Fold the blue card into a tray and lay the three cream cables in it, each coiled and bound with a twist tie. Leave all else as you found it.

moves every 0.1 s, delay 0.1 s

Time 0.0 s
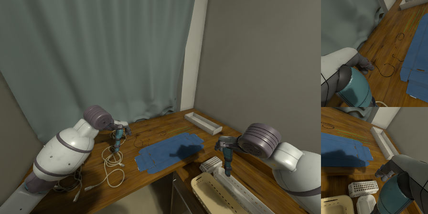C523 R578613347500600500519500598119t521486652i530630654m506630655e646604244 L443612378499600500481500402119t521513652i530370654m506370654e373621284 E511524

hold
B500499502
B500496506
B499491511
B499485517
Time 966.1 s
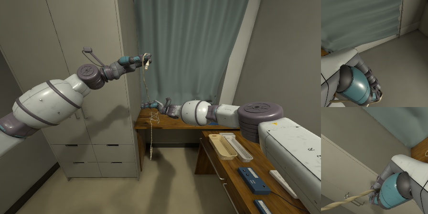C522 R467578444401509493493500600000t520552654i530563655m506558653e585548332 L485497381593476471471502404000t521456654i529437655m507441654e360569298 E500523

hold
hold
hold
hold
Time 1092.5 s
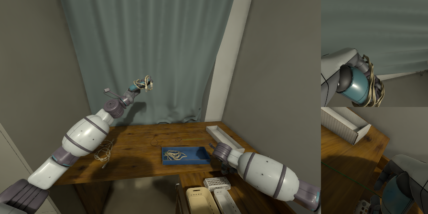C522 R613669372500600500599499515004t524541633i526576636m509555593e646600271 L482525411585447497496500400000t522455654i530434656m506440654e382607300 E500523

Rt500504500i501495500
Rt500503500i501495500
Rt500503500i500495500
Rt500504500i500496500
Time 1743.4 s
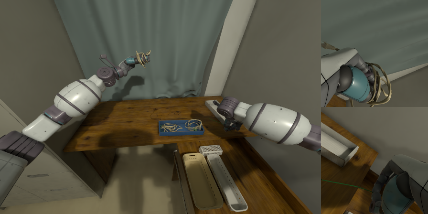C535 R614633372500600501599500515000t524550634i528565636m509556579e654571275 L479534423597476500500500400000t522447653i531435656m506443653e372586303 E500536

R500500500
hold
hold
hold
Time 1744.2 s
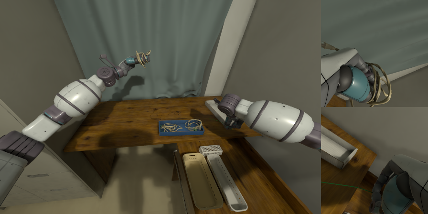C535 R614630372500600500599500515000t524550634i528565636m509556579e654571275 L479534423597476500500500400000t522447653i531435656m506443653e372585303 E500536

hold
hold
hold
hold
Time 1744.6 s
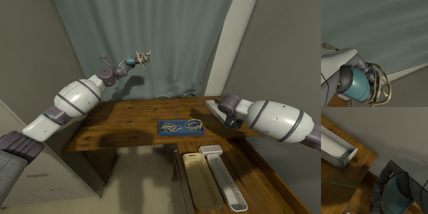C535 R614630372500600500599500515000t524550634i528565636m509556579e654571275 L479534423597476500500500400000t522447653i531435656m506443653e372585303 E500536

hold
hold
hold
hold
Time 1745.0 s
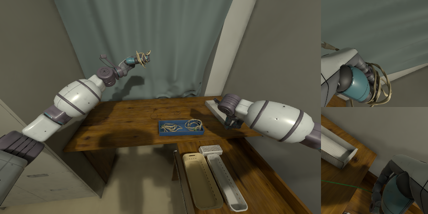C535 R614630372500600500599500515000t524550634i528565636m509556579e654571275 L479534423597476500500500400000t522447653i531435656m506443653e372585303 E500536

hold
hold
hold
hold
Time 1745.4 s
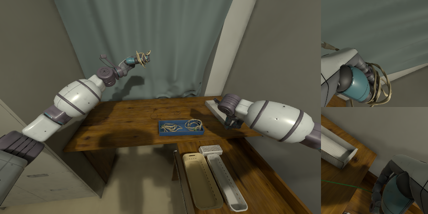C535 R614630372500600500599500515000t524550634i528565636m509556579e654571275 L479534423597476500500500400000t522447653i531435656m506443653e372586303 E500536

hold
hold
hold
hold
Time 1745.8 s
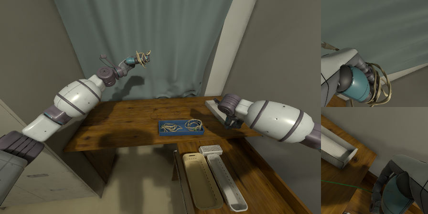C535 R614630372500600500599500515000t524550634i528565636m509556579e654571275 L479534423597476500500500400000t522447653i531435656m506443653e372586303 E500536

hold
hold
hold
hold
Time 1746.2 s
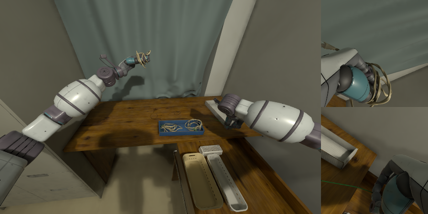C535 R614630372500600500599500515000t524550634i528565636m509556579e654571275 L479534423597476500500500400000t522447653i531435656m506443653e372586303 E500536

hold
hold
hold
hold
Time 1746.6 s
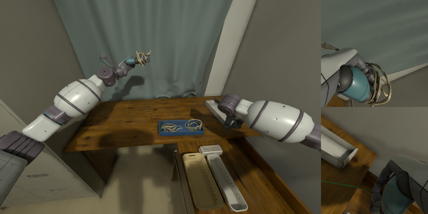C535 R614630372500600500599500515000t524550634i528565636m509556579e654571275 L479534423597476500500500400000t522447653i531435656m506443653e372586303 E500536

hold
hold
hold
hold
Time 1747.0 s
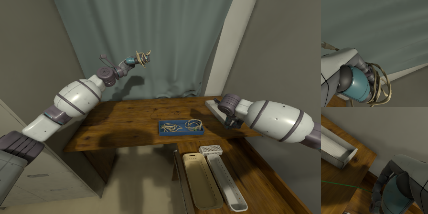C535 R614630372500600500599500515000t524550634i528565636m509556579e654571275 L479534423597476500500500400000t522447653i531435656m506443653e372586303 E500536

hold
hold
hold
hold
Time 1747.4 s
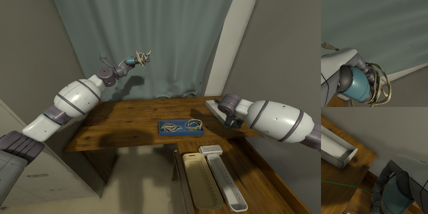C535 R614630372500600500599500515000t524550634i528565636m509556579e654571275 L479534423597476500500500400000t522447653i531435656m506443653e372586303 E500536

R490480505498496499500 L500505497500500499500
R480461510497493497500e491488520 L501509494
R474452513497491496500e488485525 L501512492500500499500t501486494i498515494
R475455512497491496500e488481525 L499511493500500499500t501487496i498514495
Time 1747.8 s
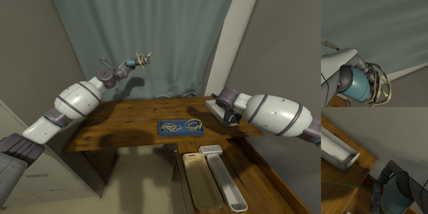C535 R609620375503600498598498522000t524550634i528565636m509556579e652569279 L479536421597475500500500400000t522447653i531435656m506443653e372588302 E500536

R477458511497492496500e489470524 L500512493
R479459511497492496500e490459523 L502509493500500499500t501487496
R479457511497492496500e489453521 L502509493500500499500t501487495
R477456511496492497500e486453522 L501513493500500499500
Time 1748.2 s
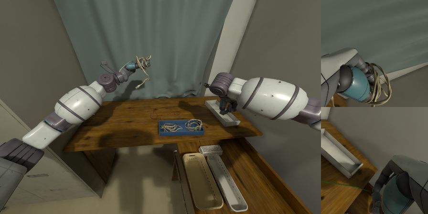C535 R601604379509600495594494532000t524550634i528565636m509556579e648557288 L479540418597474500500500400000t522448653i530434656m506443653e372591299 E500536

R475452512496492497500e483451521 L500510492
R474453512496491496500e482454519 L501513492500501499500
R474451513497490496500e480455517 L500509493500501498500
R475453513496490496500e478457516 L501512493
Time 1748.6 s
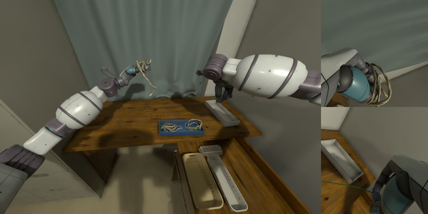C535 R591585383515598491589491544000t524550634i528565636m509556579e642537297 L480545415596473500500500400000t522448653i530435656m506443653e372596297 E500536

R475452513496490496500e476454514 L502509493500500499500
R475452512496489495500e475449510 L501508494
R475452512496489495500e472442506 L501508495
R475451513496488495500e470437501 L500505496
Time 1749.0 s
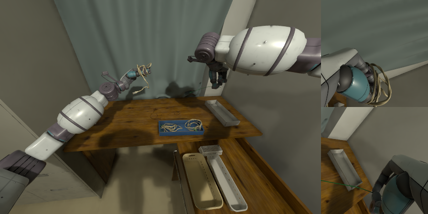C535 R580563389524596487580488559000t524550634i528565636m509556579e632518303 L480550412596472500500500400000t522448653i530435656m506443653e372601294 E500536

R475452514496487495500e465436498 L500504497500500499500
R475453513495487494500e466445497 L500504498e499502497
R475450514496486494500e469459499 L501501498e498500499
R476455514495485494500e473475503 L500504499
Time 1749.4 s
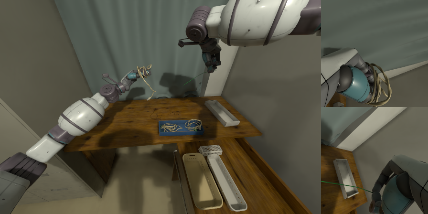C535 R571545395533593486568487572000t524550634i528565636m509556579e618492303 L480551412596470499500500400000t522448653i530435656m506443653e373603293 E500536

R477452515495485494500e474477502
R476451515495485494500e473478502
R476454514495485493500e473481503
R475455513495485493500e473482502
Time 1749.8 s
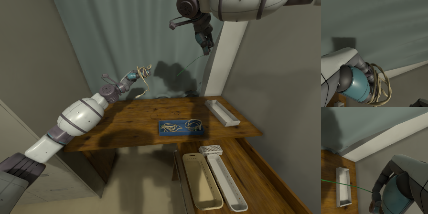C535 R560522401545588487548488587000t524550634i528565636m509556579e606481304 L480552411596471500500500400000t522448653i530435656m506443653e372603292 E500536

R475456513496485494500e473483502
R474463513496486494500e473487503
R474468512496487494500e472489505
R472472512496488495500e471490505
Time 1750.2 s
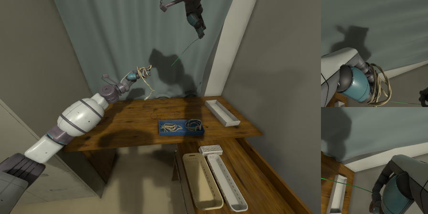C535 R550505407556583491528491596000t524550634i528565636m509556579e594474305 L480551411596471500500500400000t522448653i530435656m506443653e372603292 E500536

R470479511496489496500e472493506
R469487511497490496500e471495507
R469490511498492496500
R468496510498492496500 L500501500
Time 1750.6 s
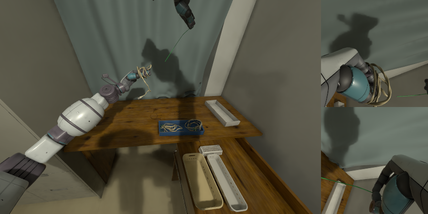C535 R539497411561579495514496599000t524550634i528565636m509556579e582471307 L480552411596471500500500400000t522448653i530435656m506443653e372603292 E500536

R467498510498492496500
R467497510498492497500
R473498508498494498500
R486499504
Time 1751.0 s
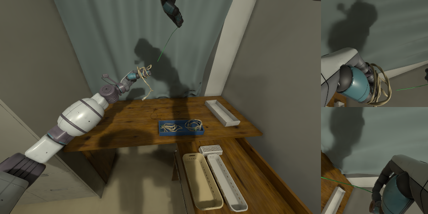C535 R526495416566575499503499600000t524550634i528565636m509556579e570472311 L480552411596471500500500400000t522448653i530435656m506443653e372603292 E500536

R497500501500499499500
hold
hold
hold
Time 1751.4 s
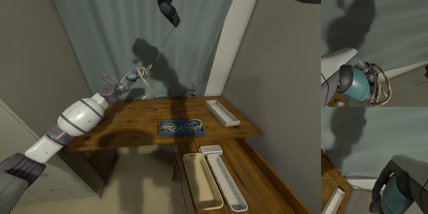C535 R522495417567574500500500600000t524550634i528565636m509556579e566473312 L480552411596471500500500400000t522448653i530435656m506443653e372603292 E500536

hold
hold
Lt501489496i499512496m500498500
Lt500498498i499502498m500491501
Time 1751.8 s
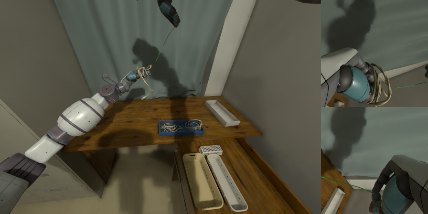C535 R522495417567574500500500600000t524550634i528565636m509556579e567473312 L480552411596471500500500400000t522448653i530435656m506443653e372603292 E500536

Lt500508500i500493499m499482503
Lt500512500i500488499m500485502
Lt500514501i500487499m500486502
Lt500520503i500486499m500482503
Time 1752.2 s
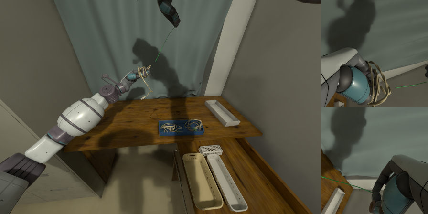C535 R522495417567574500500500600000t524550634i528565636m509556579e566473312 L480552411596471500500500400000t521445651i530433655m506437652e372603292 E500536

Lt500525504i500486500m499480504
Lt500529505i500486500m499479504
Lt500535506i500486501m499480504
Lt500540506m499480504
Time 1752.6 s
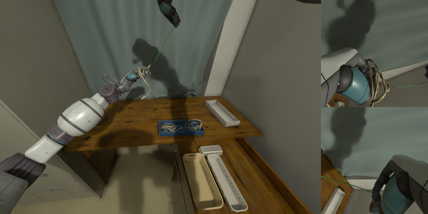C535 R522495417567574500500500600000t524550634i528565636m509556579e567473312 L480552411596471500500500400000t522440648i530427652m506430652e372603292 E500536

Lt500544506i500486502m499479504
Lt500547506i500485503m499478504
Lt501549507i500484504m499477504
Lt502550507i500483504m498476504
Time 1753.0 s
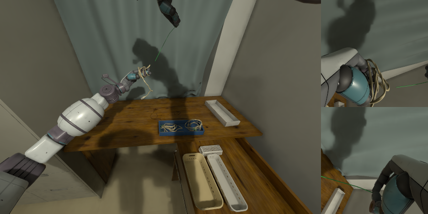C535 R522495417567574500500500600000t524550634i528565636m509556579e567473312 L480552411596471500500500400000t522441647i530427652m506429652e372603292 E500536

Lt502551507m498475505
Lt503551507i500483503m498474505
Lt503551507i501483503m498473505
Lt504551506i501482503m498473504
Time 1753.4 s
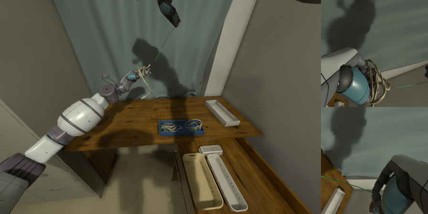C535 R522495417567574500500500600000t524550634i528565636m509556579e567473312 L480552411596471500500500400000t523442648i529426654m506428653e372603292 E500536

Lt504550506m498472504
Lt504550506
Li502483502m498471503
Lt504551506
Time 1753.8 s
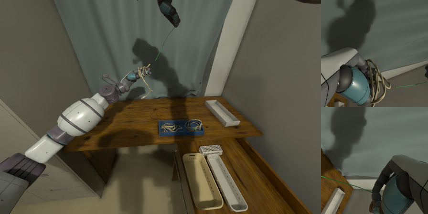C535 R522495417567574500500500600000t524550634i528565636m509556579e567473312 L480552411596471500500500400000t524442648i529425654m506427654e372603292 E500536

Li502482502m498470503
Lt505551506i502482503
Lm497469504
hold
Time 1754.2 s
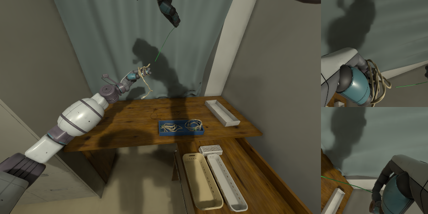C535 R522495417567574500500500600000t524550634i528565636m509556579e567473312 L480552411596471500500500400000t525442648i530424655m506426653e372603292 E500536

Li502483502m497469504
Lm497468503
hold
hold
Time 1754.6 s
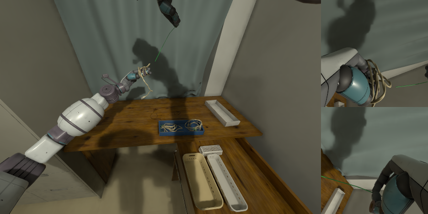C535 R522495417567574500500500600000t524550634i528565636m509556579e567473312 L480552411596471500500500400000t525442648i530423655m506426654e372603292 E500536

Lt504554505i502480501m497466502
Lt505557504i502477500m497463501
Lt504557505i502476500m497464501
Li502474501
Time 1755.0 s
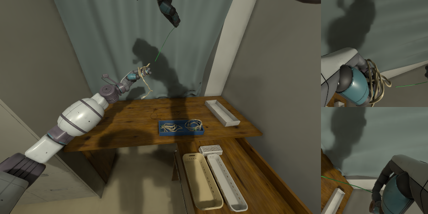C535 R522495417567574500500500600000t524550634i528565636m509556579e567473312 L480552411596471500500500400000t527441647i530424654m506423653e372603292 E500536

Lt503558506i502473501
Lt499558506i502472502
Lt504558506i502471502m496467503
Lt497558506i502470502
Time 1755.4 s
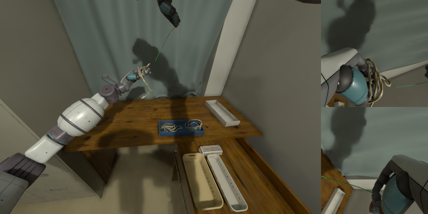C535 R522495417567574500500500600000t524550634i528565636m509556579e567473312 L480552411596471500500500400000t527440647i530423653m506422653e372603292 E500536

Lt501559506m496467502
Lt499558506i502470501
Lt498558506i502469501
Lt495558506m495467502
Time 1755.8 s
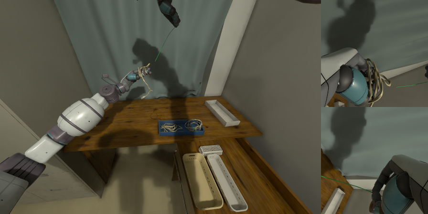C535 R522495417567574500500500600000t524550634i528565636m509556579e567473312 L480552411596471500500500400000t527440646i530421654m506421654e372603292 E500536

Lt494558506i503469501
Li503468501
Lt494558506
Lt493558506i503468500
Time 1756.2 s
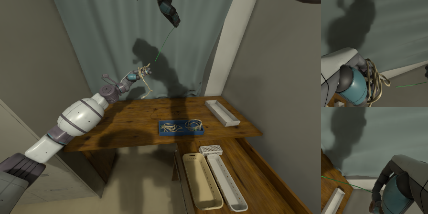C535 R522495417567574500500500600000t524550634i528565636m509556579e567473312 L480552411596471500500500400000t525439646i529420654m506419654e372603292 E500536

Lt493558506
Lt491558506i504469500
Lt490558506
Lt496559506
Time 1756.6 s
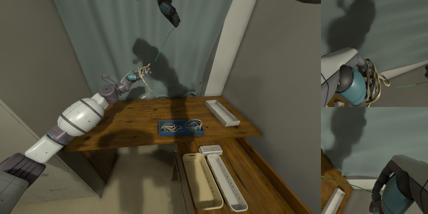C535 R522495417567574500500500600000t524550634i528565636m509556579e567473312 L480552411596471500500500400000t524439645i529420654m506417655e372603292 E500536

Lt490558506i505468500
Lt496559507
Lm496472502
Lt496559507i505467501m496473501
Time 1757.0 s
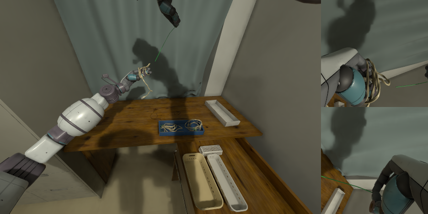C535 R522495417567574500500500600000t524550634i528565636m509556579e567473312 L480552411596471500500500400000t524439645i529420654m506416655e372603292 E500536

Lt491558506
Lt495559507i505468501
Lt491559506m496474501
hold
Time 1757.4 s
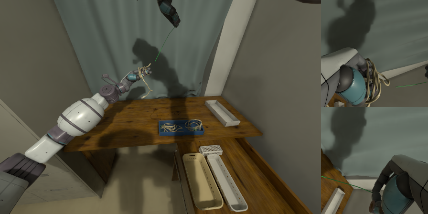C535 R522495417567574500500500600000t524550634i528565636m509556579e567473312 L480552411596471500500500400001t524438645i530418655m506416655e372603292 E500536

hold
Lt496559507m495475501
hold
Li506470499m495476501
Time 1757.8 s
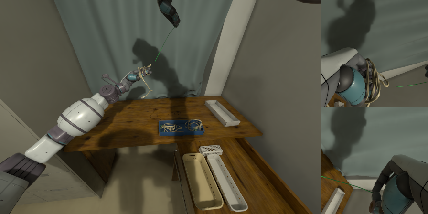C535 R522495417567574500500500600000t524550634i528565636m509556579e567473312 L480552411596471500500500400001t525439645i530417655m506416655e372603292 E500536

Lt495559507
Lt494559507
Lt490558506i505470500m495476501
Lt494559507
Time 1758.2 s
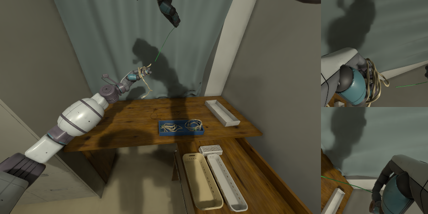C535 R522495417567574500500500600000t524550634i528565636m509556579e567473312 L480552411596471500500500400001t526439645i530418654m506417655e372603292 E500536

hold
Lt490558507m495477502
Lt491558507
hold
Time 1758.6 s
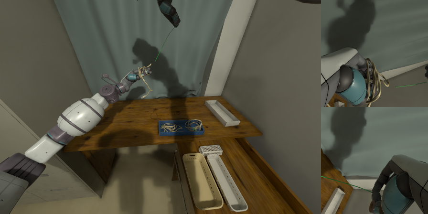C535 R522495417567574500500500600000t524550634i528565636m509556579e567473312 L480552411596471500500500400000t524438645i530418654m506417655e372603292 E500536

Lt493559506
Lt497560507i505469501
Lt494559507m495478501
Lt492559507
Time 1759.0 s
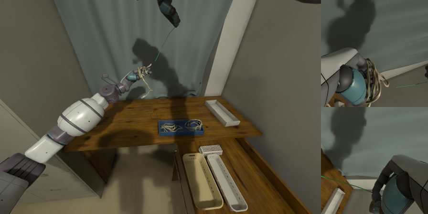C535 R522495417567574500500500600000t524550634i528565636m509556579e567473312 L480552411596471500500500400001t525438645i530417655m506417655e372603292 E500536

Lt493559507i505471500
hold
Li505472500
hold
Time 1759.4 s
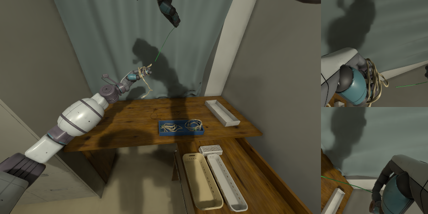C535 R522495417567574500500500600000t524550634i528565636m509556579e567473312 L480552411596471500500500400001t524438645i530416655m506418655e372603292 E500536

Lt495559507i505473500
hold
hold
Li505474500m495477501
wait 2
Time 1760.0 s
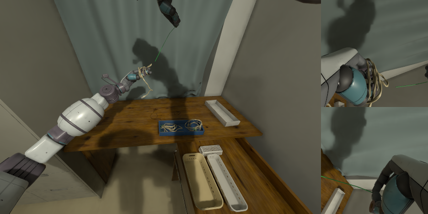C535 R522495417567574500500500600000t524550634i528565636m509556579e567473312 L480552411596471500500500400000t524438645i530416655m506418655e372603292 E500536

Lt495560507i504474500
Li504475499
hold
hold
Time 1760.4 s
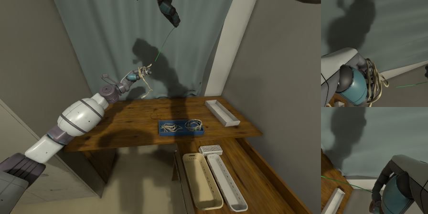C535 R522495417567574500500500600000t524550634i528565636m509556579e567473312 L480552411596471500500500400000t525439645i530418654m506418654e372603292 E500536

Lt494559506
Li505473501m496476501
Lt493559506i505472501
Lt495559506
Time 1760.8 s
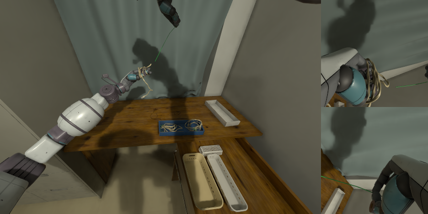C535 R522495417567574500500500600000t524550634i528565636m509556579e567473312 L480552411596471500500500400000t525439645i530419654m506418654e372603292 E500536

Lt490558506
Lt494558506i505472501
Lt489557506m495475502
Lt494558506i505471501
